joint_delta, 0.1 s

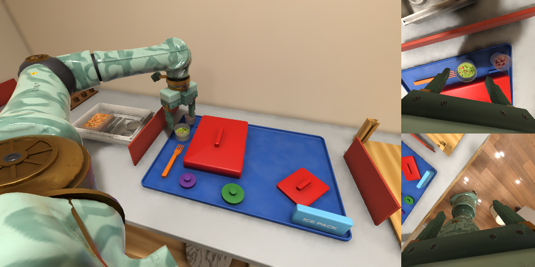R joints 138 40 -94 114 -95 119 -145, 383 -152 293, 0 0 -100, 0 -100 0, 110. L joints 89 86 -80 98 124 -108 144, 422 518 78, 0 -1 -100, 99 12 0, 81. Torso joints 276. Base. Head 52 40. Camera 145 67 460, 48 60 -64, 78 -62 0

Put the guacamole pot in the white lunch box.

L474504488510469553481500 B500500500
